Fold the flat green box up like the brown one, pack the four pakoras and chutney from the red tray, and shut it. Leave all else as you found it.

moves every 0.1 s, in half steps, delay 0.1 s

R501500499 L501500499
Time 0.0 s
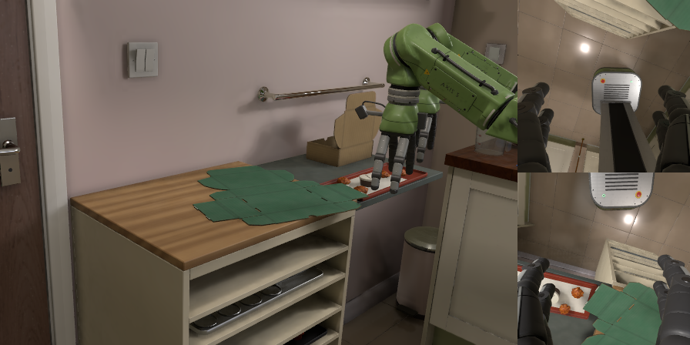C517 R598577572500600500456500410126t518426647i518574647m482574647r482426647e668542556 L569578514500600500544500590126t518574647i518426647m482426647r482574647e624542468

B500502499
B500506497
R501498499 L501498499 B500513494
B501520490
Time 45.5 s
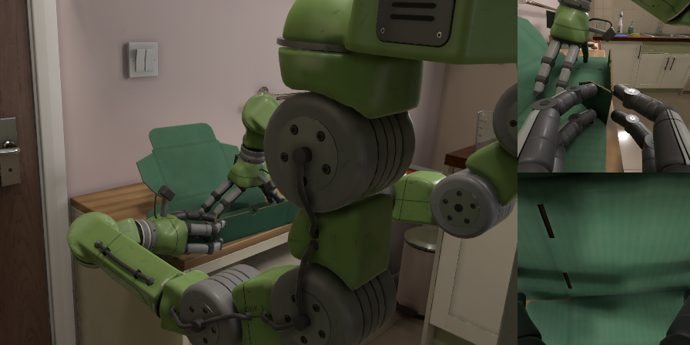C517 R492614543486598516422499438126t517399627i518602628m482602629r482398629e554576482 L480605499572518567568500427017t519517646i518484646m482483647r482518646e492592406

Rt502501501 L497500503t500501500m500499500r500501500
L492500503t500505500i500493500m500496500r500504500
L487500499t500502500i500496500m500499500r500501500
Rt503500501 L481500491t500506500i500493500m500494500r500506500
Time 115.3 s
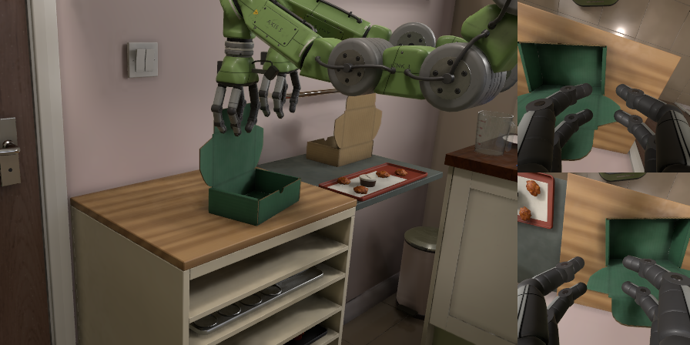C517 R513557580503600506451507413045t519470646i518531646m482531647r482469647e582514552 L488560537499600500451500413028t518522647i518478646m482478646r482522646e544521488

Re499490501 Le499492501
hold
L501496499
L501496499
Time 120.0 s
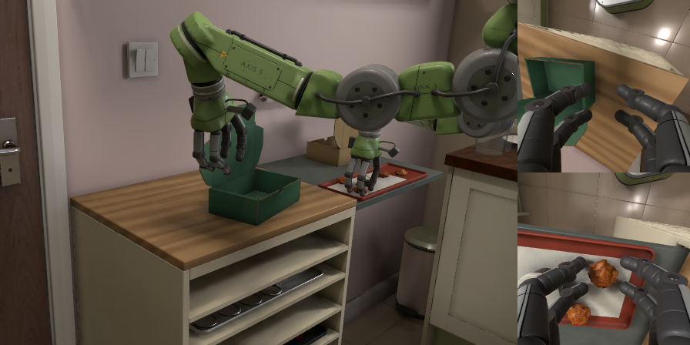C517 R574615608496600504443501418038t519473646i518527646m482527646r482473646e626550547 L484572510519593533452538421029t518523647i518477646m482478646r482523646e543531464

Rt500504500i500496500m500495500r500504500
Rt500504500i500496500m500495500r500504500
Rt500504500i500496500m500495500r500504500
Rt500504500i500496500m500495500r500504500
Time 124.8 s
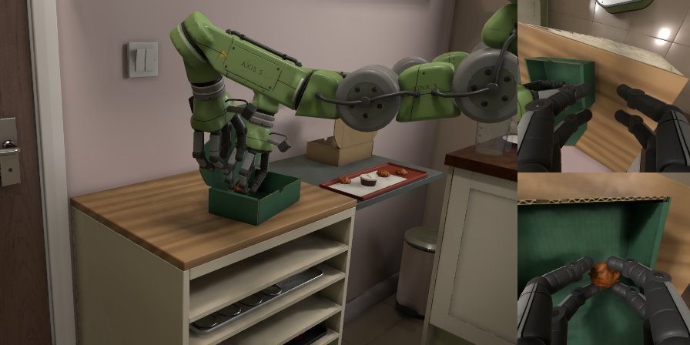C517 R492601552477596487450477417015t519481646i518511646m482517646r482486646e582532545 L484572510519593533452538421029t518523647i518477646m482478646r482523646e543531463

R499526501
R497522500t499506498i500491496m500491496r500509497
R500512500t500503499i500496499m500496499r500504499
R503504500t500499500i500501500m500501500r500499500
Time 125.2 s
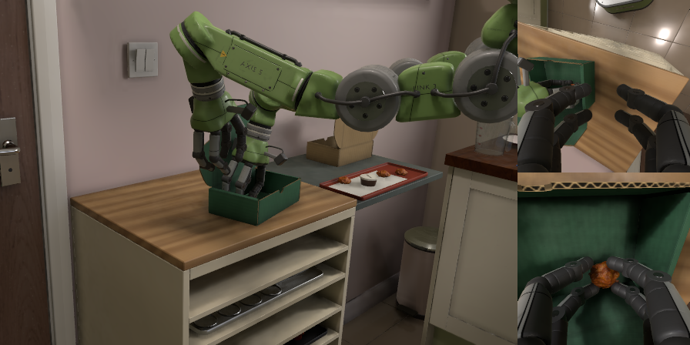C517 R490607552476596487450476417015t519480646i518512646m482517646r482486646e580533545 L484572510519593533452538421029t518523647i518477646m482478646r482523646e543531463

Ri500501500m500501500r500499500
Rt500498500i500501500m500502500r500498500
Rt500498500i500502500m500502500r500498500
Rt500495500i500505500m500505500r500495500
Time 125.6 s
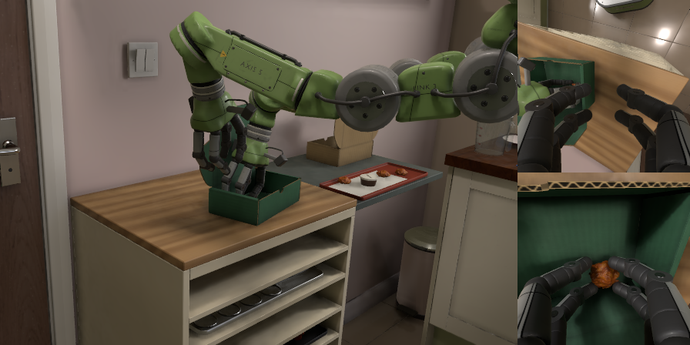C517 R490607552476596487450476417019t519479646i518514646m482519646r482484646e580533545 L484572510519593533452538421029t518523647i518477646m482478646r482523646e543531463

Rt500492501i500513500m500507500r500490500
Rt500491501m500505500
Rt500492501i500508500r500494500
Rt499493501r500498500
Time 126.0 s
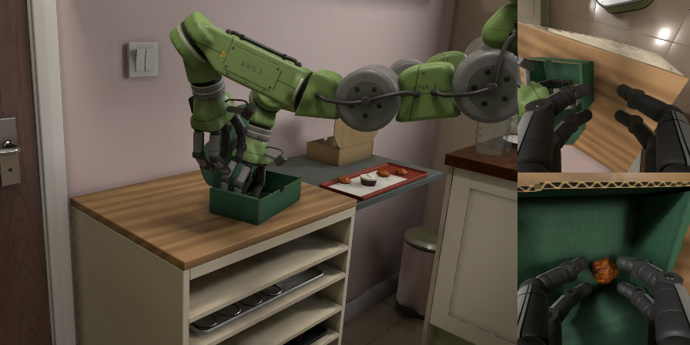C517 R490607552476596487450476417035t519473646i518525646m482525646r482475646e580533545 L484572510519593533452538421029t518523647i518477646m482478646r482523646e543531463

Rt499494501
Rt499496501
Rt500499501i500499500m500498500r500502500
Rt500504500i500494499m500493499r500507499
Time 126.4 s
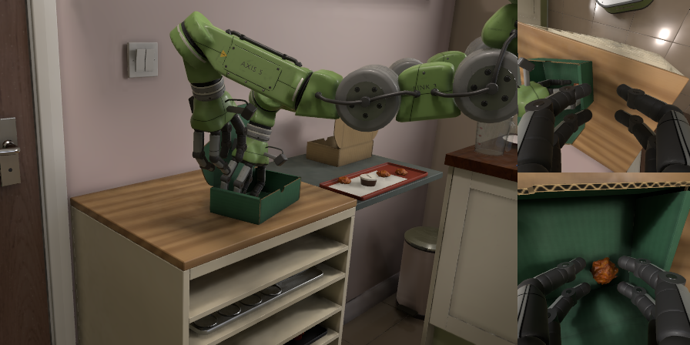C517 R490607552476596487450476417038t518471646i518525646m482525646r482474646e580533545 L484572510519593533452538421029t518523647i518477646m482478646r482523646e543531463

Rt500506499i500490498m500490498r500510498
Rt500504499i500494498m500494498r500506498
Rt500499500i500503500m500503500r500497500
Rt500495501i500511502m500511502r500489502
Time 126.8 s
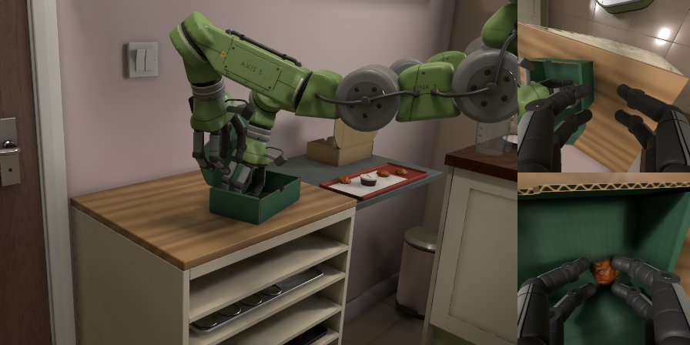C517 R490607552476596487450476417025t518476645i518518644m482517645r482482645e580533545 L484572510519593533452538421029t518523647i518477646m482478646r482523646e543531463

Rt500494501i500511502m500512502r500489502
Rt501494501
Rt501494501
Rt501494502i500503501
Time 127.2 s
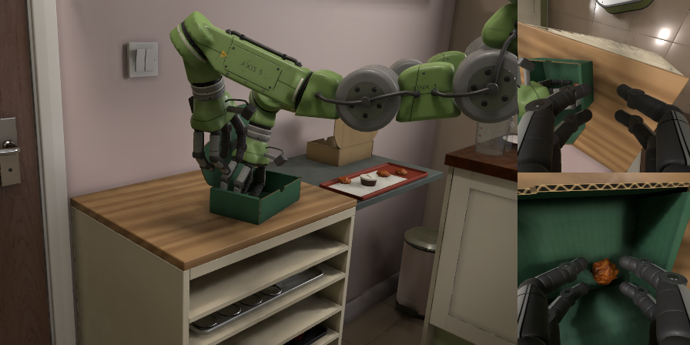C517 R490607552476596487450476417037t518473646i518527646m482529647r482471647e580533545 L484572510519593533452538421029t518523647i518477646m482478646r482523646e543531463

Rt500493502i500504501r500499500
hold
Rt500493502i500504500
Ri500505500
Rt500492501
R503498500
Ri500505500
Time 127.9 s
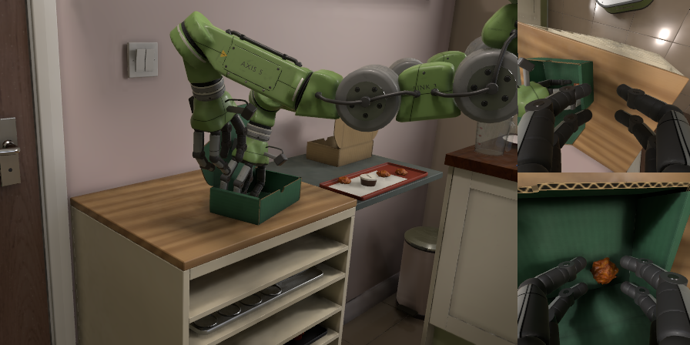C517 R490607552476596487450476417040t519472647i518528647m482530647r482470647e580533545 L484572510519593533452538421029t518523647i518477646m482478646r482523646e543531463

Rt499494501i500505500
hold
R503498500t499496501
hold
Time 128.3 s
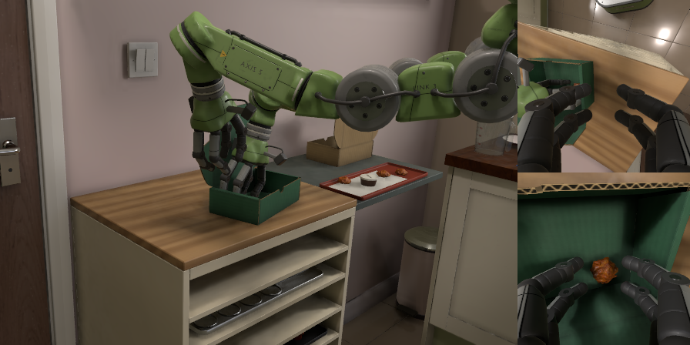C517 R490607552476596487450476417046t518468647i518530647m482530647r482470647e580533545 L484572510519593533452538421029t518523647i518477646m482478646r482523646e543531463

Rt500497501
Rt500498500i500502500
Rt501499500
Rt501495500i500506500m500504500r500496500
Rt501494500
